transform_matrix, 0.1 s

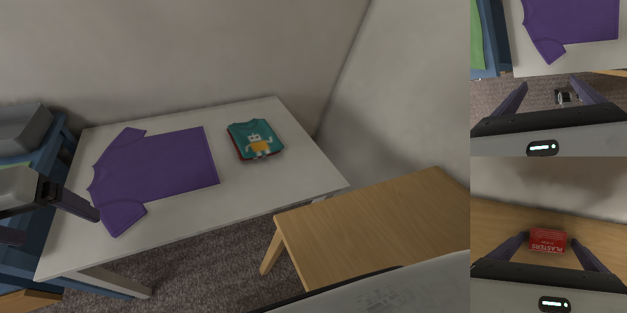R 128 -840 767, 2 -24 -97, -100 -8 0, 122. L 364 270 978, 17 2 -99, 11 -99 0, 112. Base. Head -14 49. Camera 146 -19 1335, 64 -16 -75, -25 -97 0
right matrix: 0.076 -0.997 0.019 0.128 -0.968 -0.078 -0.239 -0.840 0.240 -0.001 -0.971 0.767; gripper: 0.122
left matrix: 0.980 0.105 0.171 0.364 0.103 -0.994 0.018 0.270 0.172 0.000 -0.985 0.978; gripper: 0.112
base: 0.000 0.000 0.000
head: -0.250 0.849

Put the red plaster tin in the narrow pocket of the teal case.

right matrix: 0.074 -0.997 0.020 0.128 -0.968 -0.077 -0.239 -0.840 0.240 -0.001 -0.971 0.767; gripper: 0.082
head: -0.249 0.849
